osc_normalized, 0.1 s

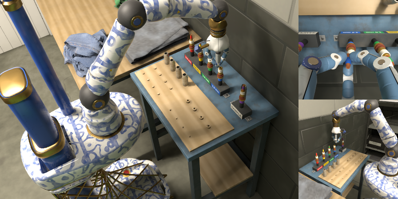R 575 -35 168, -1 0 -100, 51 86 -1, 5, tips 0 -11 145, 9 5 145, -9 5 146. Base. Camera 1 -877 1101, 19 65 -74, 89 -43 -14

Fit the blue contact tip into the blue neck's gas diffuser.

[0.028, 0.009, -0.047, 0.000, 0.000, 0.000, 1.00, 0.000, 0.000, 0.000, 0.000, 0.000, 0.000, 0.000, 0.000, 0.000, 0.000, 0.000, 0.000]
